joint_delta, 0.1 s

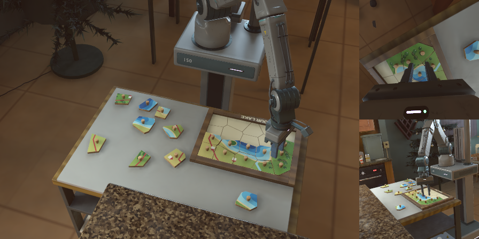R joints -37 46 0 96 5 34 -35, 503 348 860, 3 8 -100, 93 -37 0, 30. Torso joints 544. Base. Camera 1381 305 1864, -66 -22 -72, -32 95 0

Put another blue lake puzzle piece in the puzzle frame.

R576556534373453594308500 T498 B500500500
